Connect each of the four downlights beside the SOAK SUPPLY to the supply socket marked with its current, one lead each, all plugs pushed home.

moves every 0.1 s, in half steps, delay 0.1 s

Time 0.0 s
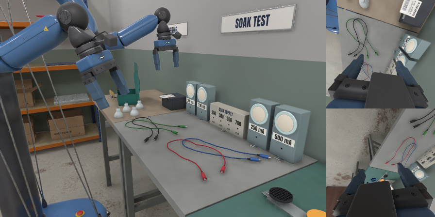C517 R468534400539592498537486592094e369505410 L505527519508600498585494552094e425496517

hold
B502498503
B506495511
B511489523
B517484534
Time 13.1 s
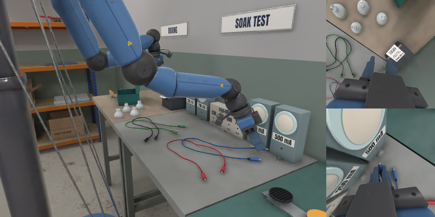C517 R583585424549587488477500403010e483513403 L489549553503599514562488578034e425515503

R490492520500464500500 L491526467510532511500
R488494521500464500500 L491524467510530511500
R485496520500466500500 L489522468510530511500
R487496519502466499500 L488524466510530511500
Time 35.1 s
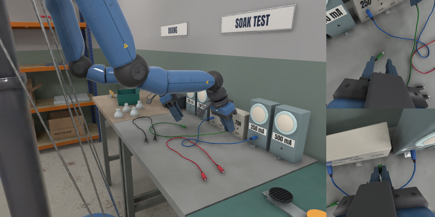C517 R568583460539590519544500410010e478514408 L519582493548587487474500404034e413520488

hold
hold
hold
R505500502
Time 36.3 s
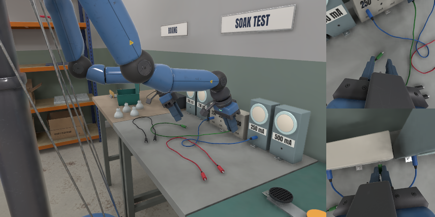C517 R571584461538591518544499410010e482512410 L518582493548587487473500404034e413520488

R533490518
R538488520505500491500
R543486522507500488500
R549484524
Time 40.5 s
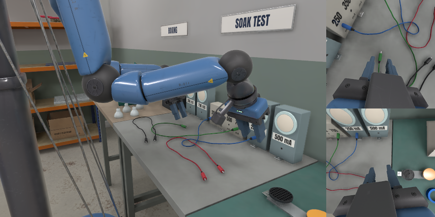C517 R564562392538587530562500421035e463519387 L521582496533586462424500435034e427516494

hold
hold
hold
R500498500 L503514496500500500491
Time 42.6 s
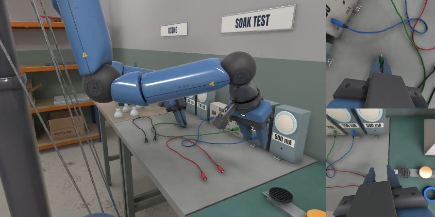C517 R564562390538588530562500422035e463519387 L523591493533586462424500435011e431514495

hold
R498502501500506500500 L500492500500498500500
R496504502500514500500 L502478504500494500500
R494508505500524500500 L504472509500484500500
R490510507500532500500 L506476513500472500500
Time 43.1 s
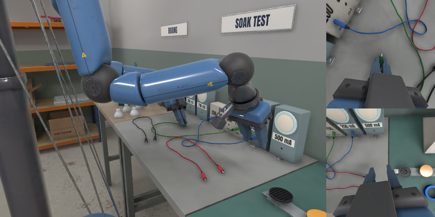C517 R564562390539588528558500419035e462520387 L523589494533586462425500434010e430515494

R489512510498536501500 L508482516500466500500
R491512509498536501500 L512484521500464500500
R490514507500538500500 L513488523500464500500
R490514507500538500500 L513492523500464500500
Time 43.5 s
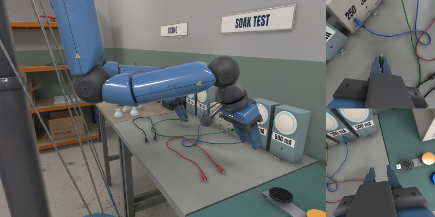C517 R562565392545588516535500406035e456520389 L525585497541587471443500418010e426516493

R488514508501538502500 L511494524500464500500
R488512508501538502500 L512496525500464500500
R486514509500538500500 L514496524502464499500
R486514509500536500500 L514496524502464499500
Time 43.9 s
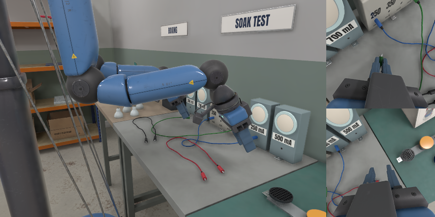C517 R559568394547588503507500400035e452521390 L528583503547587483468499405010e424517492

R486512509501536502500 L514498524500464500500
R488512508501538502500 L516498524500464500500
R488514508501538502500 L516500521500464500500
R486514509501538502500 L516500521500464500500
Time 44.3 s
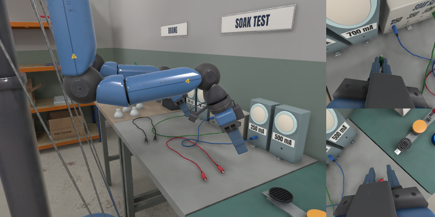C517 R556571396545589490479500402035e451521390 L531583508550587497495500400010e425517491

R486514509501538502500 L516498521500464500500
R486512509500538500500 L516498521500464500500
R485512509500538500500 L517500518500464500500
R485514509501538502500 L518500516500464500500
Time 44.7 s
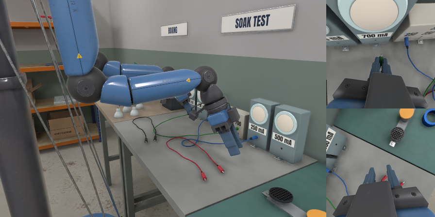C517 R553575398539589476448500414035e453520391 L535583513548587513525500403010e431515491

R485514509501538502500 L518500514500470500500
R485512509503538501500 L518500514500482500500
R485514509503536501500 L514500511500492500500
R485514509501536502500 L507500506500496500500
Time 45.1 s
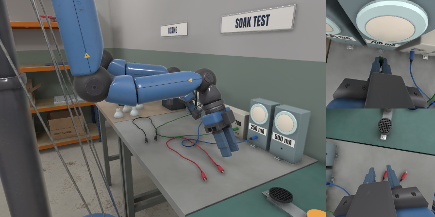C517 R550578400530590467426500433035e457520393 L539583516545587521543500410010e437512491

R483512510500538500500 L501500502
R483512510500538500500
R485512511503538501500
R485514509503536501500
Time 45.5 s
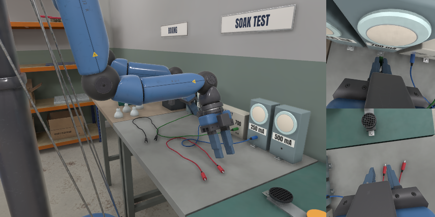C517 R547580402521590461412500453035e461520394 L540583517545587522544500410010e437512491

R486512509500530500500
R488508508500522500500 L500500500
R494502505502514499500
R496502502501508502500
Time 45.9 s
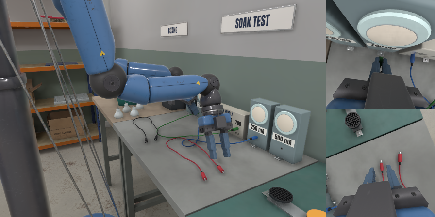C517 R544583404511590458403500474035e465519397 L540583517545587522544500410010e437512491

hold
hold
hold
hold
L504500503501498497500
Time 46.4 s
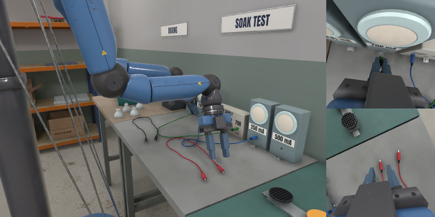C517 R543583404509590458402500478035e466519397 L540583517545587522544500410010e437512491

L510500506
L511500506
L511498506
L509500505
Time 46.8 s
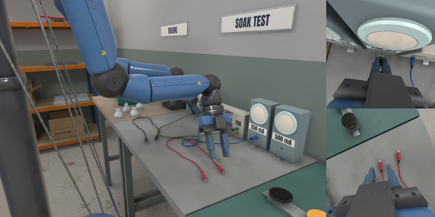C517 R543583404509590458402500478035e466519397 L542583518546586523545500411010e439511492

L509498505
L511496506502500499500
L517494508503500496500
L525492510502500495500
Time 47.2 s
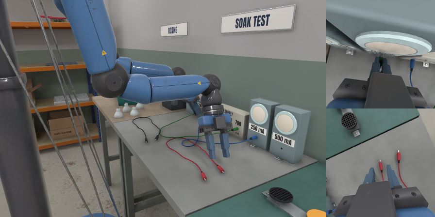C517 R543583404509590458402500478035e466519397 L543583519545586523545500410010e441510492

L533490513503500492500
R504502503500500500500 L539488517504500489500
L544484519506500489500
L549482519507500486500
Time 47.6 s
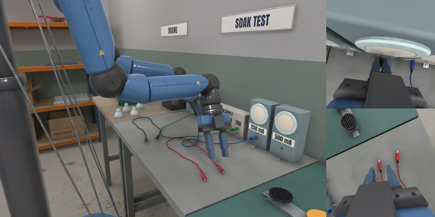C517 R543583404510590458402500478035e465519397 L544583519545586523545500411010e443509493

L551480520
L549480519
L546480518
L546480518506502484500
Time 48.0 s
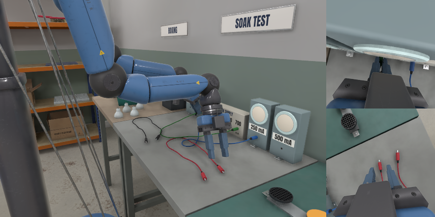C517 R543583404510590458402500478035e465519397 L545583520545586523545501411010e445508493

hold
hold
L535486514505500487500
L524490509503500492500
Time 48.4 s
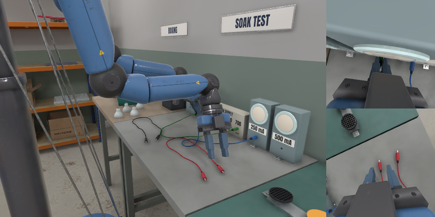C517 R543583404510590458402500478035e465519397 L545583520545586523545501411010e445508493

L513494505502500495500
L505498502500502496500
L502500499499502498500
L500500500
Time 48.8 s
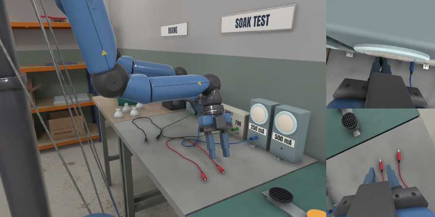C517 R544583404509590458402500478035e466519397 L545583520545586523544500410010e443509493

hold
L499500498500500500500
hold
hold
R500520496500502500490 L497500499500500500525
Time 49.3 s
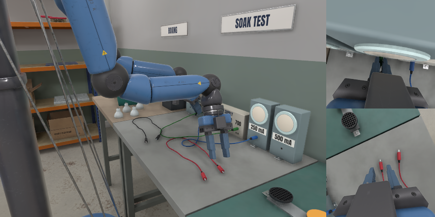C517 R544583404509590458402500478035e466519397 L545583520546586523544500410010e443509493

R502540490
R502540490
R502526495502500499500
R501512497
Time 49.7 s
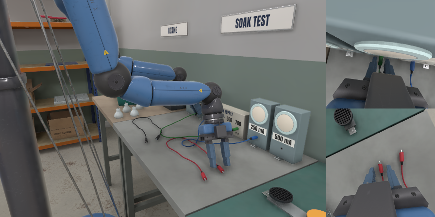C517 R544591403509590458402500479025e467518397 L544583519546586523544500410035e442509493

R499504498
hold
hold
hold
hold
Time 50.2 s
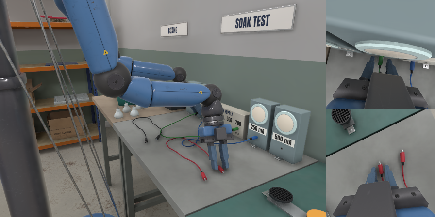C517 R544591403509590458402500479025e467518397 L544583519546586523544500410035e442509493

R500500500500500500475
hold
hold
hold
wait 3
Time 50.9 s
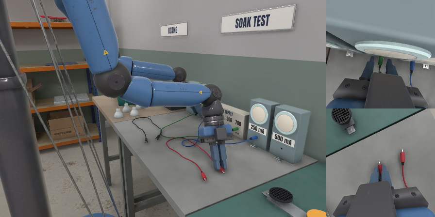C517 R544591403509590458402500479011e467518397 L544583519546586523544500410035e442509493

hold
R500490500500498500500 L496488497
R500470500500492500500 L488470493
R502456504499482498500 L469452495500504500500
R503450512499472498500 L447444505500508500500
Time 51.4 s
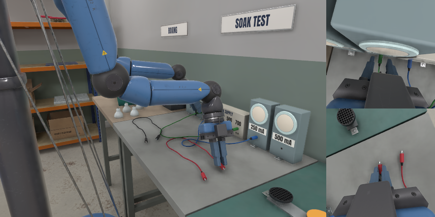C517 R544587403511590459403500474010e466519397 L543579518546586522544500410035e440511492

R503456525500466500500 L430446515498508501500
R505466539500462500500 L421454524499510503500
R508480549500462500500 L416462528501510502500
R511492557500462500500 L415466531501510502500
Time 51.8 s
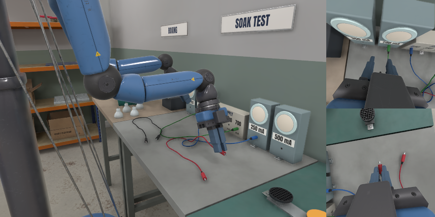C517 R545579409522590463414501450010e461520395 L527568522547587519538500407035e425517491

R511496557500462500500 L413470532499510503500
R509496557500462500500 L412476533499510503500
R508496558500462500500 L411484531501510502500
R508498558500464500500 L411492531500510500500
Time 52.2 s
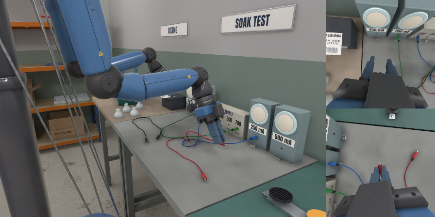C517 R548578422532590470432500427010e461519397 L508562529547587515530500405035e409520489

R507498557500464500500 L424500527498508501500
R509498557500462500500 L445506519501504502500
R509496557500462500500 L468506513501502502500
R508496558503462501500 L487504506
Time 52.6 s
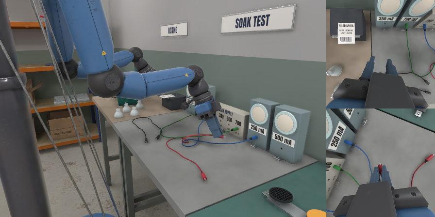C517 R549577435539590480455500411010e462519399 L493562534547587512525500403035e399521485

R508498558503462501500
R508498558500462500500
R506496559500462500500
R506496559500464500500
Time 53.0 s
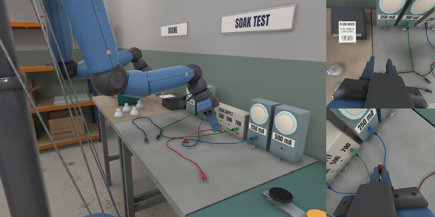C517 R551577448542590492483500402010e464519402 L493562534547587512525500403035e398521485

R505498557500464500500
R508498558500462500500
R511502557502462499500
R514510553500462500500
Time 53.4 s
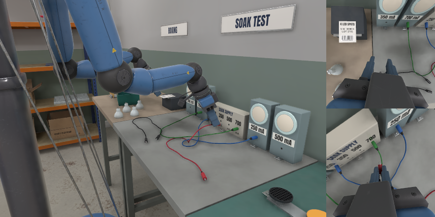C517 R553577462543590506514500401010e468517406 L493562534547588512525500403035e398521485

R521518545500462500500
R529526533500464500500
R531526523500470500500
R527518516501480502500
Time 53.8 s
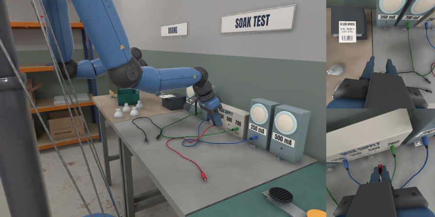C517 R558581469540590516538499407010e473515410 L493562534547587512525500403035e398521485

R519510511501490502500
R509504505502496499500
hold
R500498500
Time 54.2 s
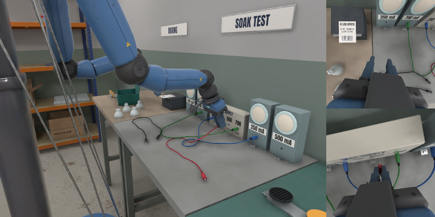C517 R562584472539590519545500410010e478513412 L493562534547588512525500403035e398521485

hold
hold
hold
R505500502498500501500
R511500504
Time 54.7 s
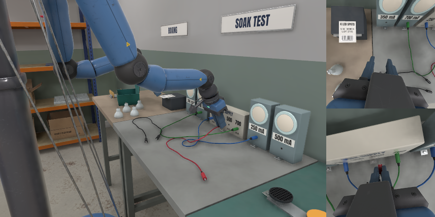C517 R562583472539590519544500410010e478513413 L493562534547588512525500403035e398521485

R511500506
R511500504
R509500505
R510498506
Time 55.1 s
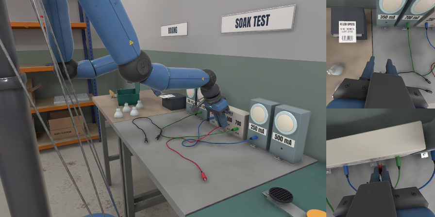C517 R565584473538590519544500410010e481511414 L493562534547588512525500403035e398521485

R512498507
R518496509501500497500
R524492513504500494500 L500500500
R533490518
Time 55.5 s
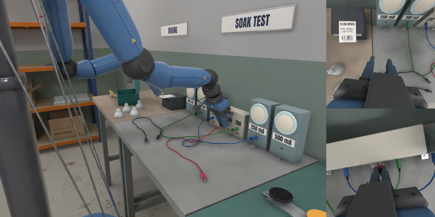C517 R565584473537591518544499410010e483510416 L492562534547587512525500403035e398521485

R539488522505500491500
R542486524507500488500
R547484524
R550482527508500485500
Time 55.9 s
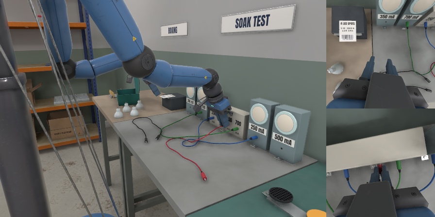C517 R566583474538591518544500410010e485509417 L492561534547587512525500403035e398521484

R548482526
hold
hold
R533486518506500490500
R521490512506500493500
